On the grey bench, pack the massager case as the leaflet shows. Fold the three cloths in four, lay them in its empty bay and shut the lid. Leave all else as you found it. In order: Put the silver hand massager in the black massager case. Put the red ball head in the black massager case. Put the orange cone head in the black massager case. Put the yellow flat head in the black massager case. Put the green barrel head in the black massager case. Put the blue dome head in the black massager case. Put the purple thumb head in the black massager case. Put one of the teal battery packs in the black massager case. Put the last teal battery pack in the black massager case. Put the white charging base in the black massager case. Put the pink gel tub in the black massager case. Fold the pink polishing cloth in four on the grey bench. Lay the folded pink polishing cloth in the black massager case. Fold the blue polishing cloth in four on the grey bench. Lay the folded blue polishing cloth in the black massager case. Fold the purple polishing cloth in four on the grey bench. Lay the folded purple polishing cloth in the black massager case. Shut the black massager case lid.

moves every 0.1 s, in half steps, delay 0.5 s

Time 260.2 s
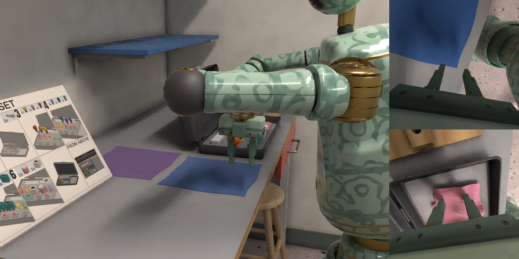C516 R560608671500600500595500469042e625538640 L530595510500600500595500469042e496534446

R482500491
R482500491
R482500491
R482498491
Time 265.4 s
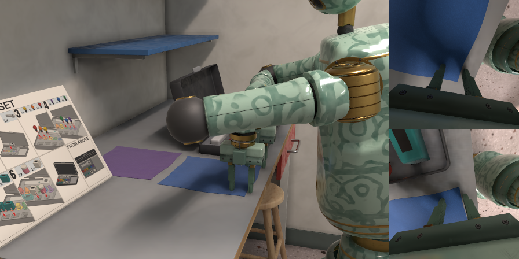C516 R546614554500600500595500469037e567556624 L530614510500600500595501469035e497549446

R496502503500500498495 L496502501500500500496
R494502501 L494502501
R496502501500500500497 L496502501500500500496
R495502503 L494502501
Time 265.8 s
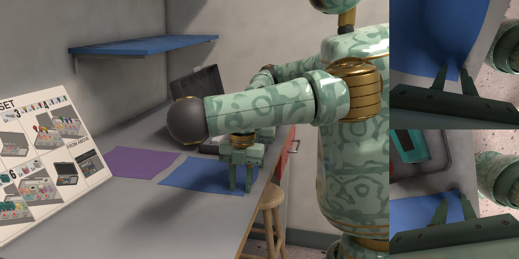C516 R545614555500600500595501469026e567556624 L529614510500600500595500469025e497549446

R495502503500500500495 L494502501500500500496
hold
R494502501500500500494 L494502501498500500494
R491502504500500500494 L491502504498500500494
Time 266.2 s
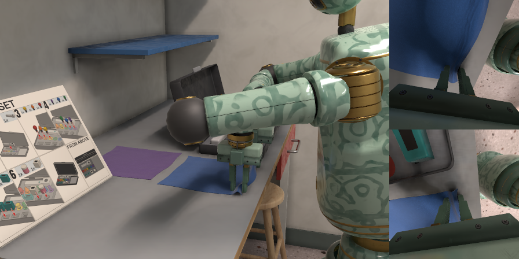C516 R544614555500600500595500469017e566555624 L528614511500600500595501469017e497549446

R491502504 L491502504500500500495
R493502504
L494502501500500500500
hold
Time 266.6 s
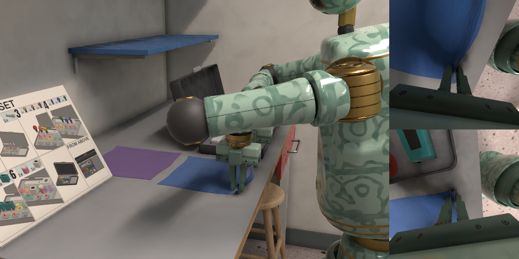C516 R543614555500600500595500469003e566555624 L527614511500600500595500469003e497548446

hold
hold
hold
R493488504 L494488501
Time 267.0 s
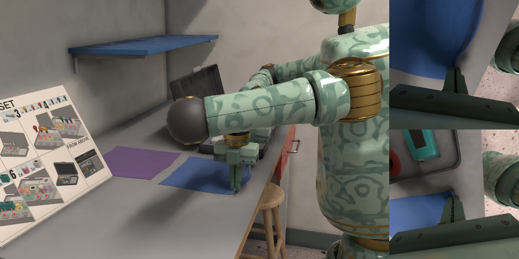C516 R542614556500600500595500469003e566555624 L527614511500600500595500469002e497548446

R489474504 L488472502
R487466505502500500500 L487466505e498482498
R485466505 L487466507
R481466506502500500500 L483468507
R477468509502500500500 L479468508
R476472511504500499500 L475470509
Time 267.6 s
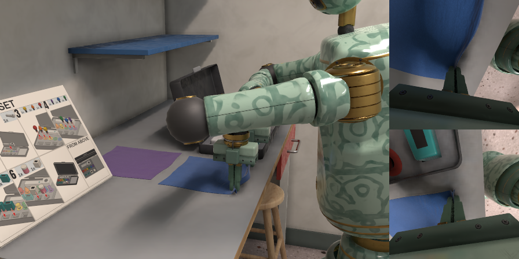C516 R541612556500600500595500469003e566553624 L525612512500600500595500469002e497546446

R473474509 L473474509
R469476510504502499500 L469478510
R468480513 L470480512
R468482513504500499500 L468482513
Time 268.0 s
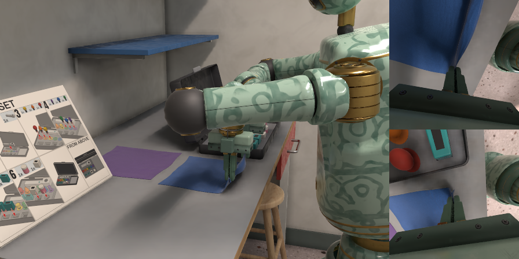C516 R537605557500600502595500469003e564548624 L522605513500600500595500469002e496542446

R466484515504500499500 L466486513
R464490513504500499500 L466490513
R464494513504500499500 L466492513
R464496515504500499500 L464496513
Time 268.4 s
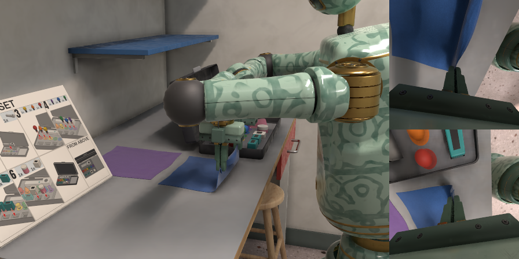C516 R530600560501600504595500468003e562544623 L516600515500600500595500469002e496538446

R464498515504500499500 L464500513
R464504513506500499500 L465506511
R466508513 L465508511
R468510513504500499500 L466510513
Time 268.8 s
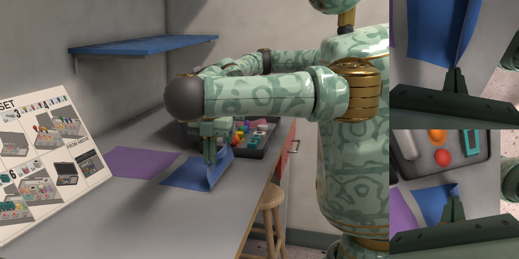C516 R523597563502600507595500469003e559540621 L508597518500600500595500469002e496537447

R468514515504500499500 L470514512
R470518512504500501500 L471518510
R473520509504500501500 L473520509
R476522511 L475522509
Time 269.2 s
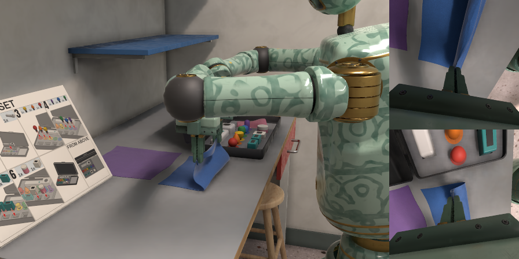C516 R515597566504599510595500468003e556539618 L500597521500600500595500469002e496539449

R478524511502498500500 L477526507
R481528508 L481528506
R485530505502500500500 L485530505
R489530504 L487530505
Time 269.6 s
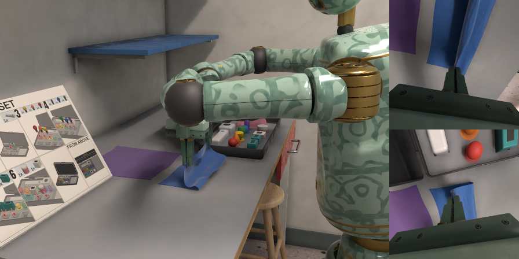C516 R508601569504599513595500468003e554540615 L493601524500600500595500469002e496542452

R491528506502500500500 L491528504
R495516503 L496516501
hold
R502500500
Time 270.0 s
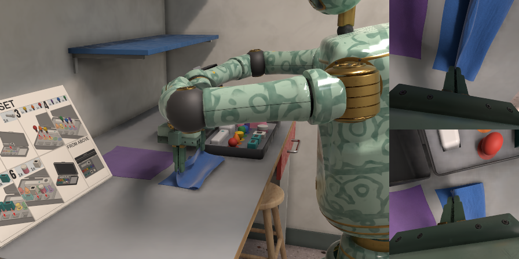C516 R503607571505599514595500469003e552543612 L488607526500600500595500469002e497547454

hold
R500500502500500500512 L500500500500500500513
R496498503 L494498501
R490496502500500500516 L491496504500500500521
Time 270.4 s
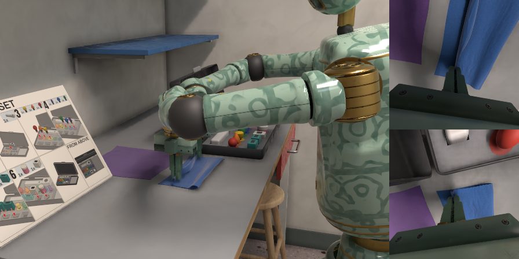C516 R501612571505599515595500469003e551545611 L486612527500600500595500469002e498549455

R486496503 L487496505
R485496505500500500513 L485496505500500500513
R483496505 L483496505
R481496506502500502503 L483496505
